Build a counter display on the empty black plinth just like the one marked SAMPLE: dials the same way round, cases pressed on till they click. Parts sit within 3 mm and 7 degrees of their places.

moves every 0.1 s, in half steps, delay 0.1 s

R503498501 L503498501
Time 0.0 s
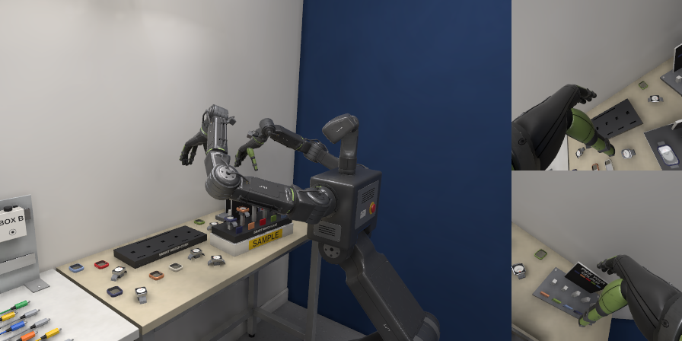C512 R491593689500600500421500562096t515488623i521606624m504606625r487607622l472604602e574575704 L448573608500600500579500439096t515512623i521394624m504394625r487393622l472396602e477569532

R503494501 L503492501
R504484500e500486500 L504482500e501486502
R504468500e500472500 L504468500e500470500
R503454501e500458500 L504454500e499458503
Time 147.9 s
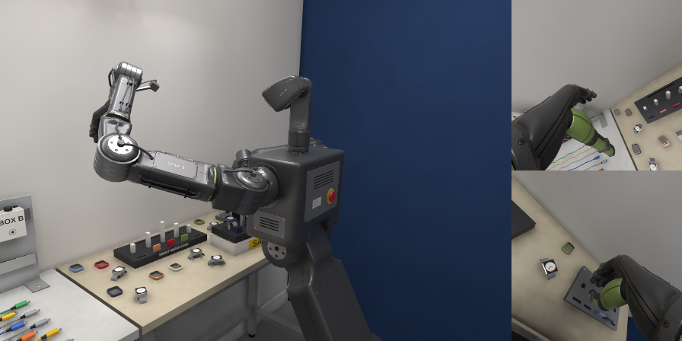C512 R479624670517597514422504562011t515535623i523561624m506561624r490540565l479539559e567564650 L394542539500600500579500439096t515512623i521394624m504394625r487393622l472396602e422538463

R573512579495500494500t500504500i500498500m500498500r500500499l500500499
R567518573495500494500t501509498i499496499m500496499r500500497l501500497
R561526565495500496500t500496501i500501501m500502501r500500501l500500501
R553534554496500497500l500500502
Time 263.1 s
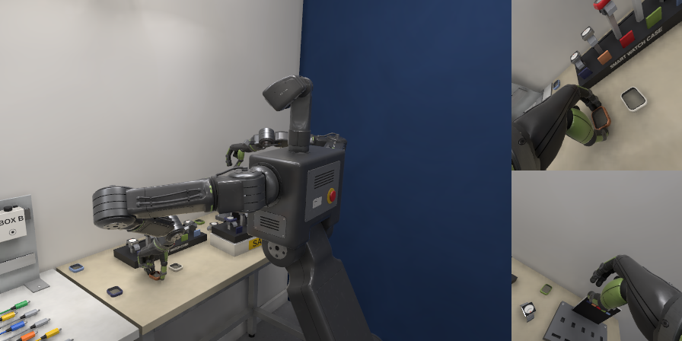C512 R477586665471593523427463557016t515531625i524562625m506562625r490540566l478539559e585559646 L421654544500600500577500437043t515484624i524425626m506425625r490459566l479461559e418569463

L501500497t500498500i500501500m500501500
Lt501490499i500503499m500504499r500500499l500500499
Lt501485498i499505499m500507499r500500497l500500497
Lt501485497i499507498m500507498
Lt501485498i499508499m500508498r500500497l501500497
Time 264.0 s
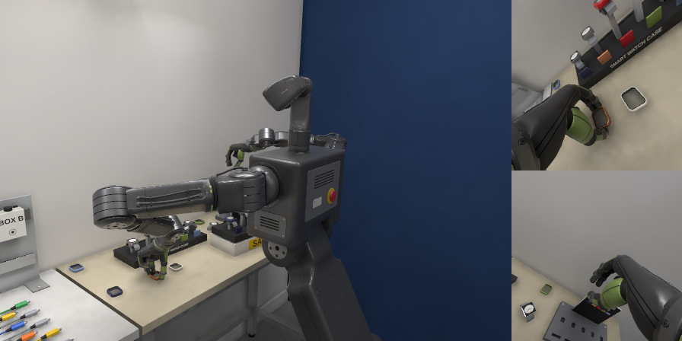C512 R477586665471593523427463557016t515531625i524562625m506562625r490540566l478539559e585559646 L421654543501600500577500437041t515482624i524426625m506426625r490459561l479460554e418568463

L501484497r500499497l500500498
L498466501e499478498
L499448503e500470496
L499434507500502500500t501485497r499499498l500499499e499464494
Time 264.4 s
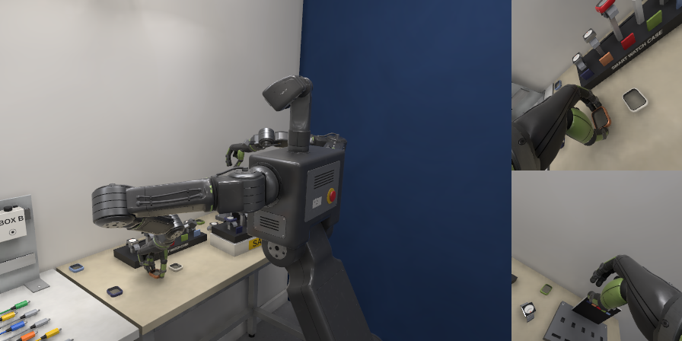C512 R477586665471593522427463557016t515531625i524562625m506562625r490540566l478539559e585559646 L420649544500600500577500437041t515482625i524426625m506427625r491459558l479460552e419565462

L496420513e502456495
L490420521500502500500
L488430529
L485440537498502501500
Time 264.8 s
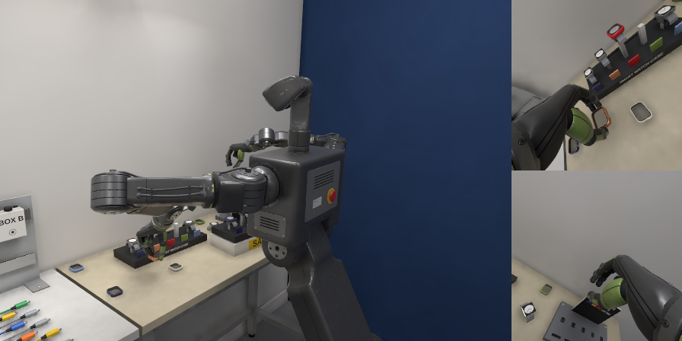C512 R477586665471593523427463557016t515531625i524562625m506562625r490540566l478539559e585559646 L419634547501600500577500436040t515482624i524426625m506427625r490458556l478459551e419556462

L482450543
L479462551499502498500
L476472562e493476560
L469482575500502500500e493478573
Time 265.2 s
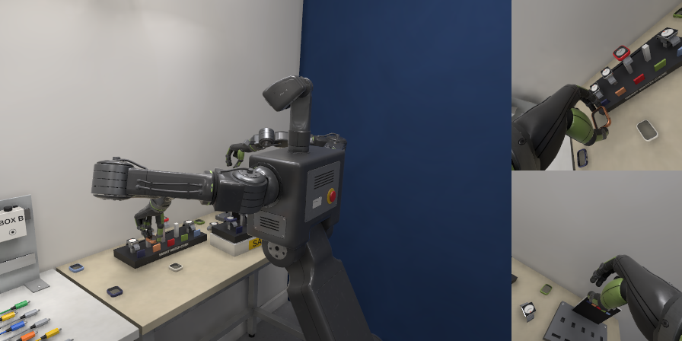C512 R477586665471593523427463557016t515531625i524562625m506562625r490540566l478539559e585559646 L414624559501600499576498435040t515482624i524426625m506427625r490458556l478459551e417551471

L462488587500504500500
L462494592
L465498588500502500500
L472502571
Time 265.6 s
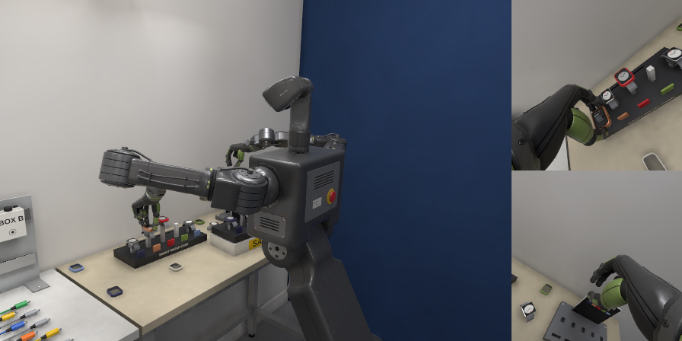C512 R477586665471593523427463557016t515531625i524562625m506562625r490540566l478539559e585559646 L406622579502600498574497433040t515482624i524426625m506427625r490458556l478459551e417550489

L479504547
L488506524
L495506507
L498508501
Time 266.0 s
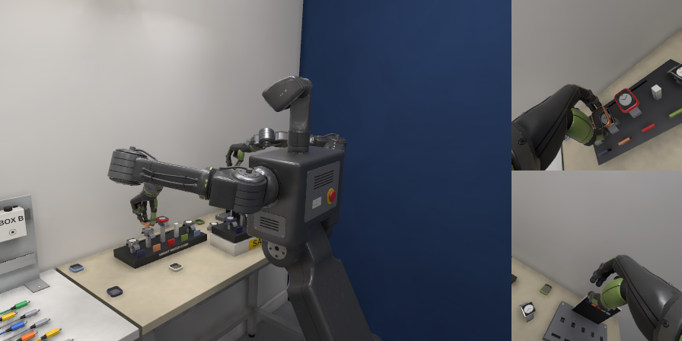C512 R477586665471593522427463557016t515531625i524562625m506562625r490540566l478539559e586559646 L403624586502600498574497433040t515482624i524426625m506427625r490458556l478459551e417552496

L499512498
L501512497e501502506
hold
hold
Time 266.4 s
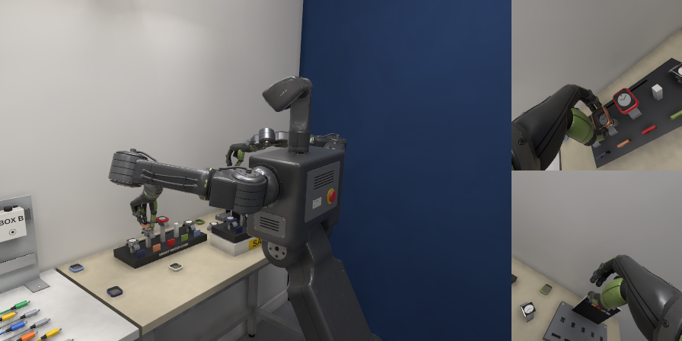C512 R477586665471593522427463557016t515531625i524562625m506562625r490540566l478539559e586559646 L402626586501600498574498433040t515482624i524426625m506427625r490458556l478459551e417553497

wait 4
L500498496
hold
L500498496
hold
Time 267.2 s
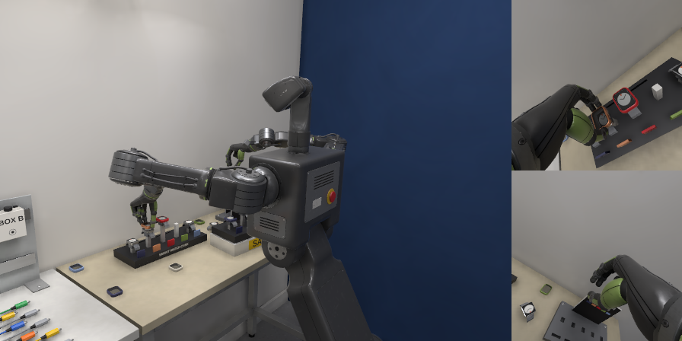C512 R477586665471593522427463557016t515531625i524562625m506562625r490540566l478539559e585559646 L402626586501600499574498433040t515482624i524426625m506427625r490458556l478459551e417553497

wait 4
L501502497503502501500
L499506498504502500500
L501508497
L501504497t500485497r500499500l500499500
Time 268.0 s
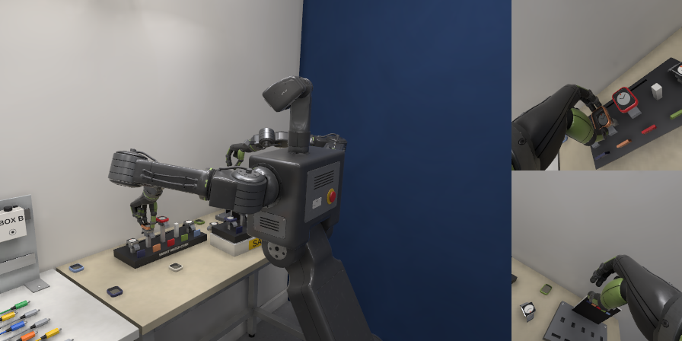C512 R477586665471593522427463557016t515531625i524562625m506562625r490540566l478539559e585559646 L402627586501600500574499432040t515482624i524426625m506427625r490458556l478459551e417554496

L501504497
L501504497
L501506497
L501504497
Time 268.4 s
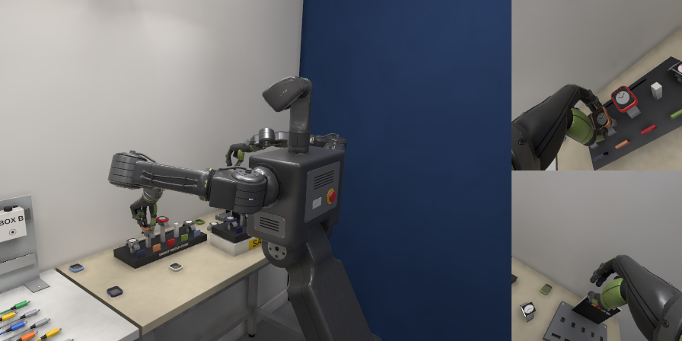C512 R477586665471593522427463557016t515531625i524562625m506562625r490540566l478539559e585559646 L402629586501600500574499433040t515482624i524426625m506427625r490457556l478458551e417555496

L501502497
hold
hold
hold
L500502496t502474494i499512498m499512497
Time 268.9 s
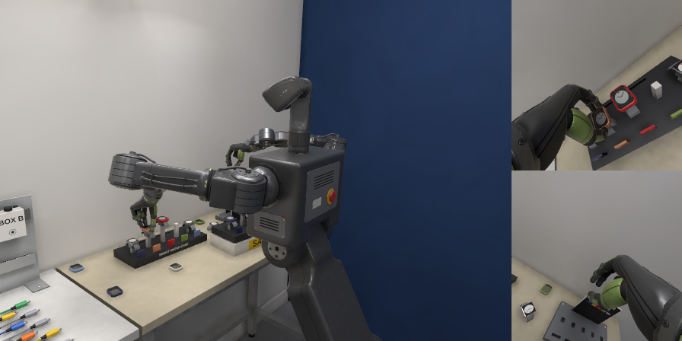C512 R477586665471593522427463557016t515531625i524562625m506562625r490540566l478539559e585559646 L402629586501600500574499433040t515482624i524426625m506427625r490457556l478458551e417555496

L500506496t504460486i498520495m499519494r500500501
L501510497t505456483i498522494m499521492
L501510497t505455482i498523493m500523492r500500499
L501514497
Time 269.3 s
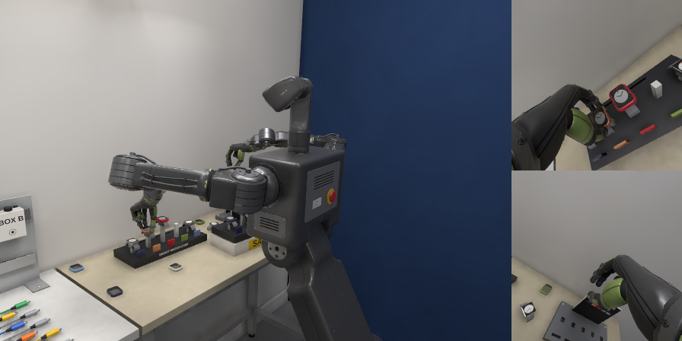C512 R477586665471593523427463557016t515531625i524562625m506562625r490540566l478539559e585559646 L402630586501600501574500432039t515481624i524427625m506427625r490457557l478458551e417556496

L500518496
L500522496
L500524496
hold
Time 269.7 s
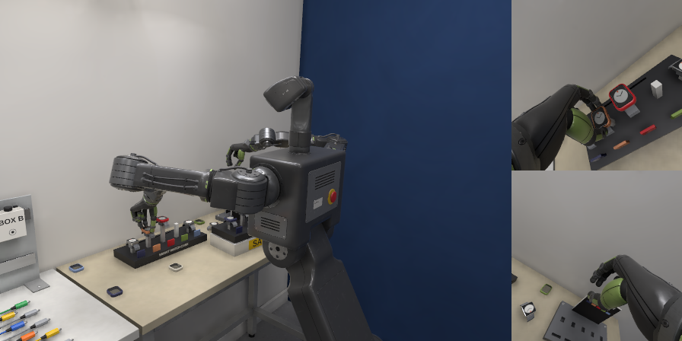C512 R477586665471593523427463557016t515531625i524562625m506562625r490540566l478539559e585559646 L402631587501600501574500433039t514481624i525428625m507427625r490457556l478458551e417556497

hold
L502514495
L502506495
L502498495
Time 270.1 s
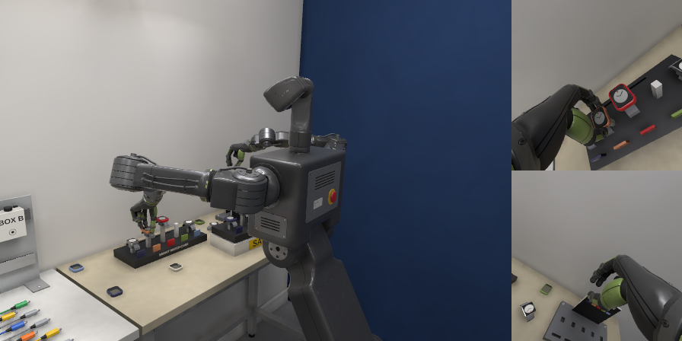C512 R477586665471593522427463557016t515531625i524562625m506562625r490540566l478539559e585559646 L402631586501600501574499433038t514481624i525428625m507427625r490457556l478458551e417556497

L502494495
L501490497
L501488497
hold
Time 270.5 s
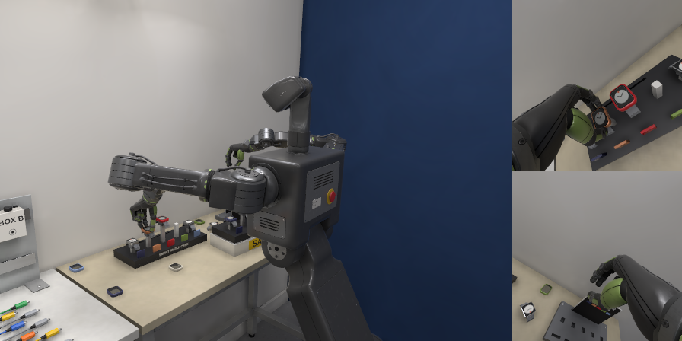C512 R477586665471593522427463557016t515531625i524562625m506562625r490540566l478539559e585559646 L402629586502600500574499433038t514481624i525428625m507427625r490457556l478458551e417556496

hold
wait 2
L501500497
L501504497
L501504497
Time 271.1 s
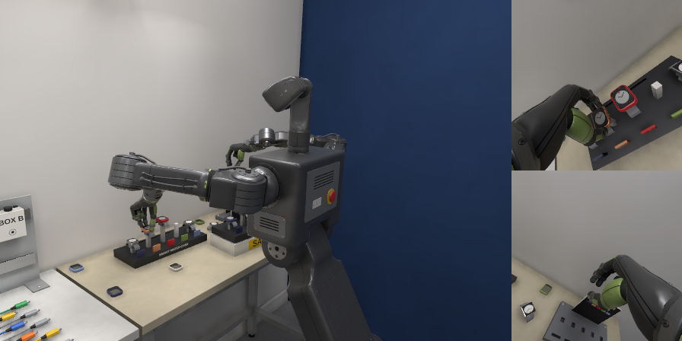C512 R477586665471593522427463557016t515531625i524562625m506562625r490540566l478539559e585559646 L402629586501600500574499433038t514481624i525428625m507427626r490457556l478458551e417556496

L501502497
hold
hold
L501498497
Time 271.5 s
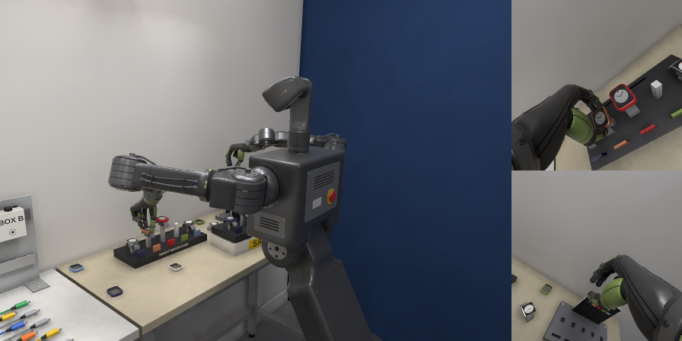C512 R477586665471593522427463557016t515531625i524562625m506562625r490540566l478539559e585559646 L402630586501600500574499432038t514481624i525428625m507427626r490457556l478458551e417556496

hold
Lt504465489i497517496m498518494
Lt501487498i499506499m499506498
Lt500501500i500499500m500499500
Lt500503500i501497500m501497500
Lt500504499i501495500m501495500
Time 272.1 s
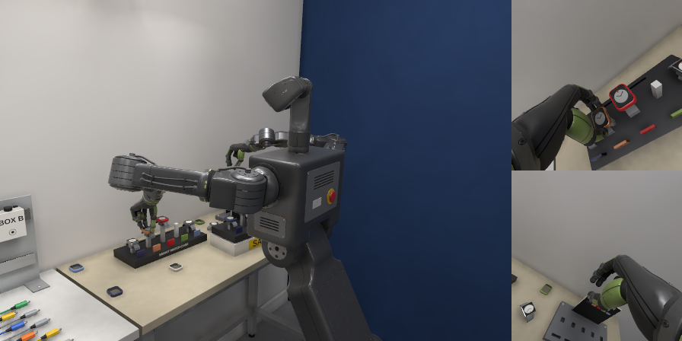C512 R477586665471593522427463557016t515531625i524562625m506562625r490540566l478539559e585559646 L402630586501600500574499432042t514484625i525426625m507426626r490457556l478458551e417556496

Lt501512499i500486499m500487499r500500503l501502502
Lt501509500i499490500m499490500r500501504l500501503
Lt500504500i499495500m499495500r500502507l501502505
Lt500499500i499501500r500501504l500501503
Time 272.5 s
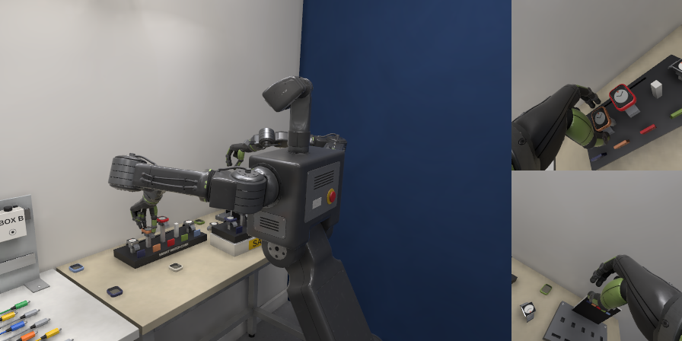C512 R477586665471593522427463557016t515531625i524562625m506562625r490540566l478539559e585559646 L402630586501600500574499432064t515493624i524414625m507415625r490458559l478459554e417556496

Lt500498500m500501500r500499503
Lt500498500r500500502l500500502
Lr500500502
hold
L501496497r500500502l500500502
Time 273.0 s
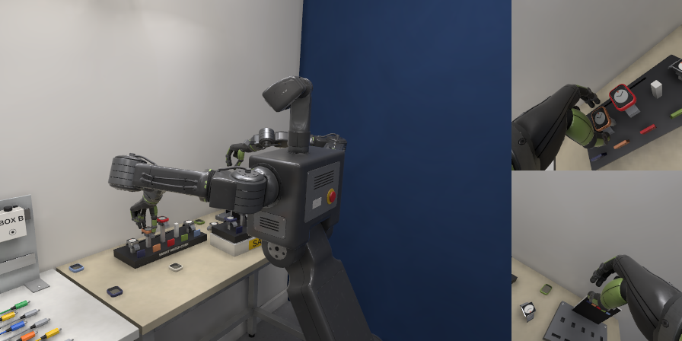C512 R477586665471593522427463557016t515531625i524562625m506562625r490540566l478539559e585559646 L402630586501600500574499432060t515491624i524416625m506415625r490459564l478460558e417556496

L501488497r500501501e502488504
L501480497r500501501
L502476495l501500501
L501480493
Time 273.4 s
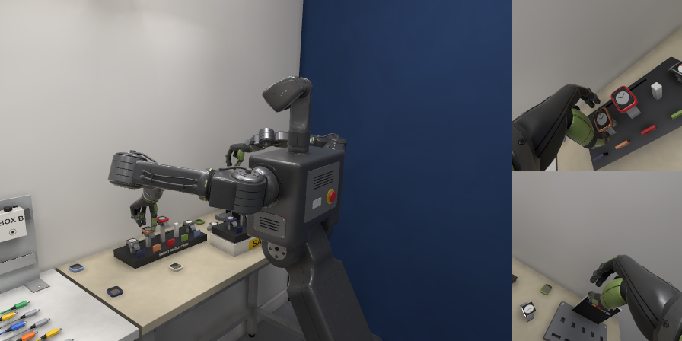C512 R477586665471593522427463557016t515531625i524562625m506562625r490540566l478539559e585559646 L402627586501600500574499432060t515491624i524416625m506415625r490460566l479461560e417554496

L500484491
L498490483
L495494460
L493498434
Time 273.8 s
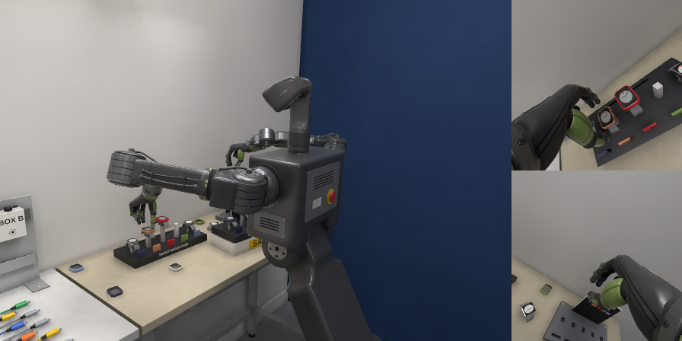C512 R477586665471593522427463557016t515531625i524562625m506562625r490540566l478539559e585559646 L402625582501600500574499432060t515491624i524416625m506415625r490460566l479461560e416552491

L491504410500502500500
L491508396e502500404
L488510391500502500500e509498401
L488510391500504500500
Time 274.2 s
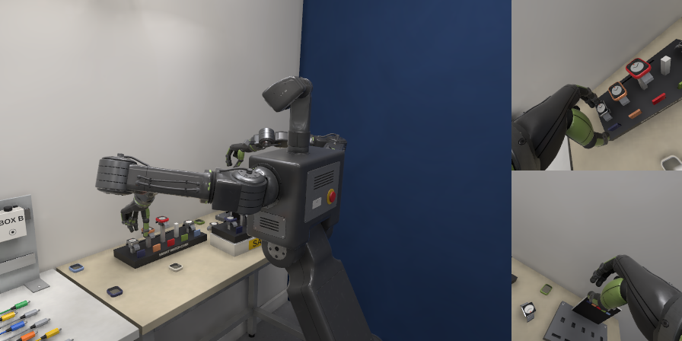C512 R477586665471593523427463557016t515531625i524562625m506562625r490540566l478539559e586559646 L400627562501600501573500432060t515491624i524416625m506415625r490460566l479461560e417553471

L490510395
L489512397498502501500
L490516399498502501500
L491520401500502500500
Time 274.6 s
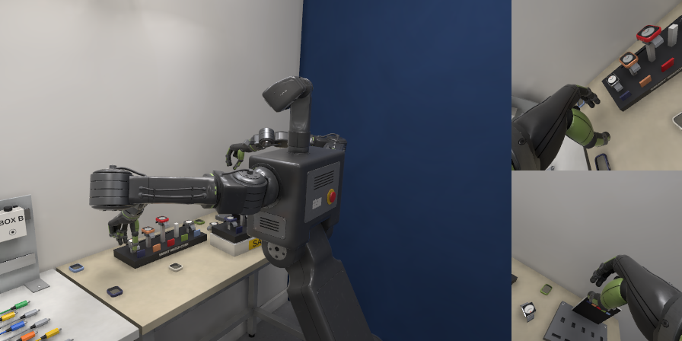C512 R477586665471593523427463557016t515531625i524562625m506562625r490540566l478539559e585559646 L397630540500600500571500430060t515491624i524416625m506415625r490460566l479461560e423556450

L491526410500502500500
L492530419
L494534433500502500500
L497534450500502500500
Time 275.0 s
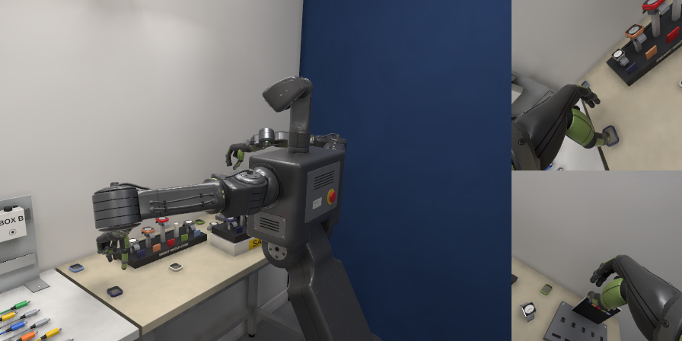C512 R477586665471593523427463557016t515531625i524562625m506562625r490540566l478539559e585559646 L395636522500600501570500429060t515491624i524416625m506415625r490460566l479461560e432561435

L498536465
L499536476
L501530488
L502524495
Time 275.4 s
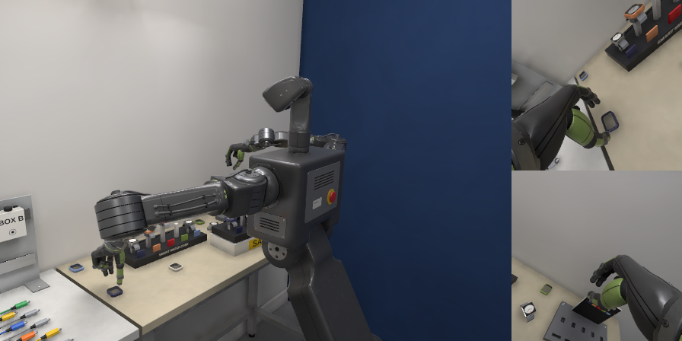C512 R477586665471593523427463557016t515531625i524562625m506562625r490540566l478539559e585559646 L395644517500600501570500429060t515491624i524416625m506415625r490460566l479461560e433563433

L502520499
L502514499
L502508499
hold
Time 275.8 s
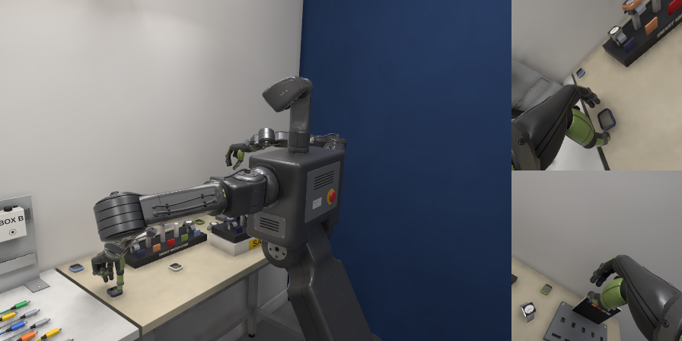C512 R477586665471593523427463557016t515531625i524562625m506562625r490540566l478539559e585559646 L395648517500600501570500429060t515491624i524416625m506415625r490460566l479461560e432564435

hold
L502496499
hold
L502498499500502500500
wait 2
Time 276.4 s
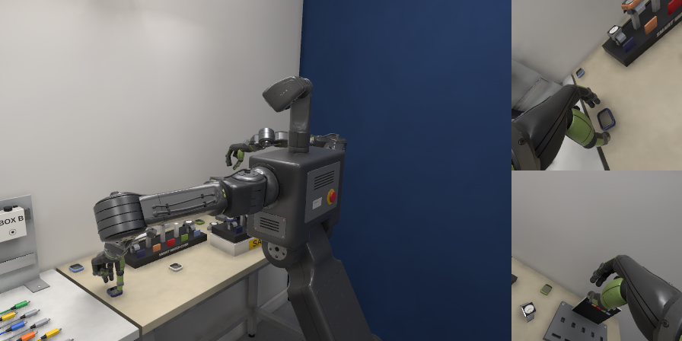C512 R477586665471593523427463557016t515531625i524562625m506562625r490540566l478539559e585559646 L395648517500600501569500428060t515491624i524416625m506415625r490460566l479461560e432564435

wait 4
L503496501
hold
hold
hold
L501506502500498500500
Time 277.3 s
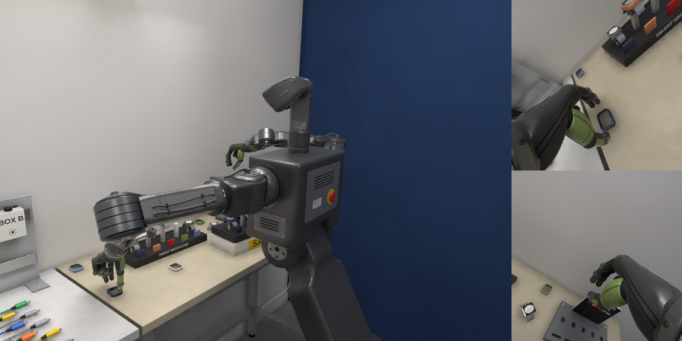C512 R477586665471593523427463557016t515531625i524562625m506562625r490540566l478539559e585559646 L395648517500600501569500428060t515491624i524416625m506415625r490460566l479461560e432564435

L501514502
L501518502
L503520501
L502518499
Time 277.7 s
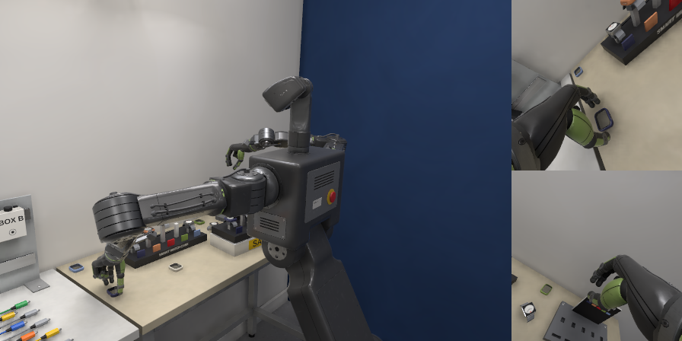C512 R477586665471593523427463557016t515531625i524562625m506562625r490540566l478539559e585559646 L395651518501600501570500429060t515491624i524416625m506415625r490460566l479461560e431565437

L502514499
hold
L504500498
hold
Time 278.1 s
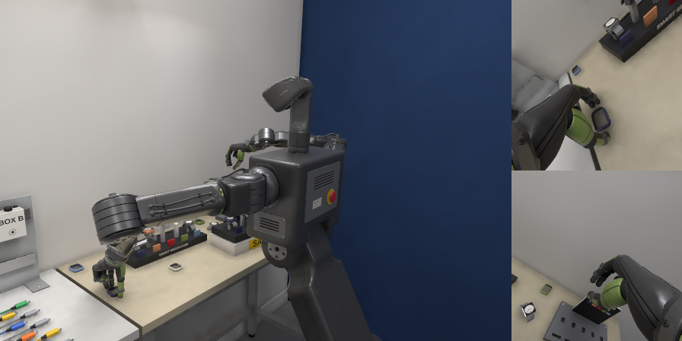C512 R477586665471593523427463557016t515531625i524562625m506562625r490540566l478539559e585559646 L395653518500600501570500429060t515491624i524416625m506415625r490460566l479461560e430565437

hold
Lt500494500i500506500m500505500
hold
Lt500495500i500505500m500505500
Lt500496500i500505500m500505500
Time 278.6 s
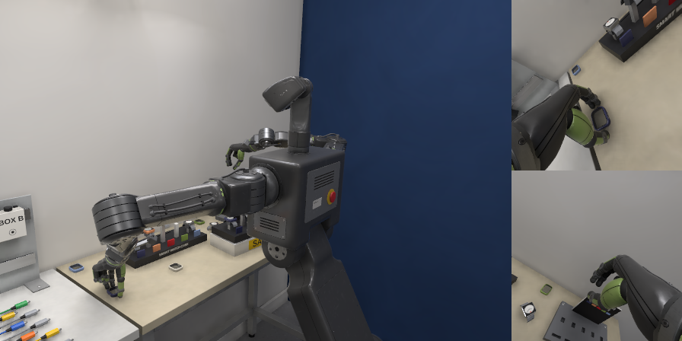C512 R477586665471593523427463557016t515531625i524562625m506562625r490540566l478539559e585559646 L395654518500600501570500429051t515486624i524421625m506420625r490460566l479461560e430565437

Lt500496500i500505500m500505500
Lm500505500
Lt500496500i500501500m500505500
Lt500501500i500499500m500505500
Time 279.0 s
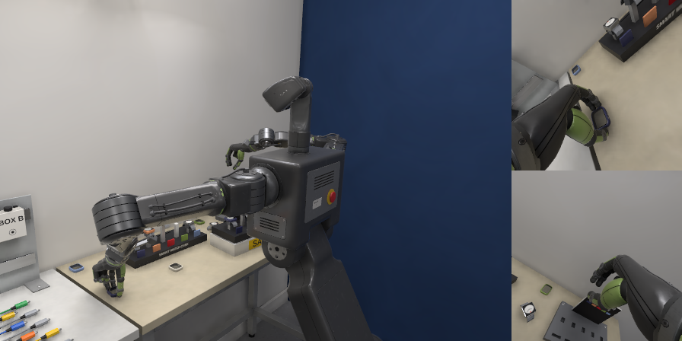C512 R477586665471593523427463557016t515531625i524562625m506562625r490540566l478539559e585559646 L395653518500600501570500429043t515483624i524425625m506425626r490460566l479461560e430565437

Lt500496500i500502500m500502499l500500499
Lt501490499i499505500m500504499r500500497l500500497
Lt501484497i499507499m500505498
Lm500506498r500500497l501500497
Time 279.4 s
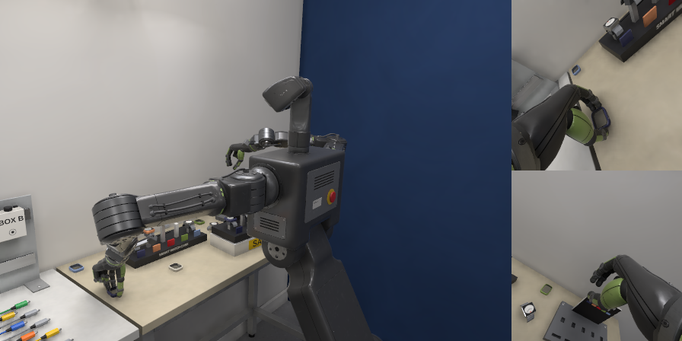C512 R477586665471593523427463557016t515531625i524562625m506562625r490540566l478539559e585559646 L395653518501600500570500429041t515482624i523426625m506426625r490460564l479460557e430565437

Lt501485498i500508499m500508498r500500497l501499498
Ll501499498
Lr500500497l500500498
L502496499r500500497l500500498
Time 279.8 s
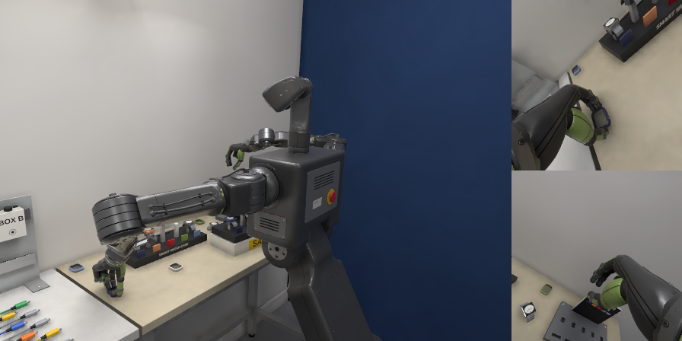C512 R477586665471593523427463557016t515531625i524562625m506562625r490540566l478539559e585559646 L395653518501600500570500429040t515482625i524427626m507426625r490460561l479460555e430565437

L502488499
L501478502t501485497r500499498l500499498
L500470504
L500464509501498502500
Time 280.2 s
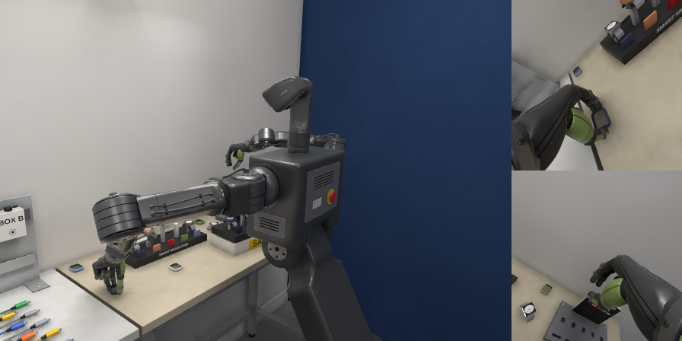C512 R477586665471593523427463557016t515531625i524562625m506562625r490540566l478539559e585559646 L395650518500600501570500429040t515482624i524427626m507427625r490459558l479459552e431564436

L500456522r499499499l500499499
L499450537500498500500
L499454555
L498458569500498500500r500499499l500500499
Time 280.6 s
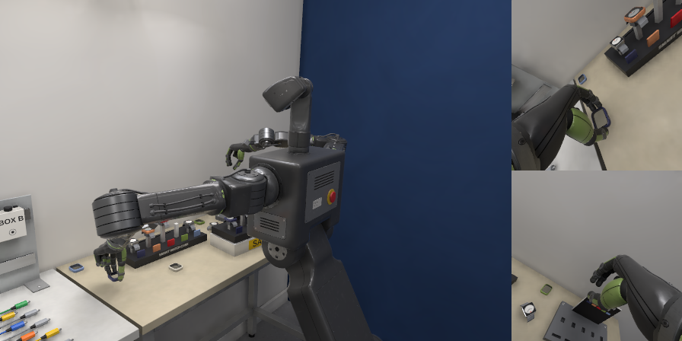C512 R477586665471593523427463557016t515531625i524562625m506562625r490540566l478539559e585559646 L394641526500600501571500430040t515482624i524427626m507427625r490458557l478458552e429562439

L498464582500496500500
L498466591
L497470598500496500500
L495474604
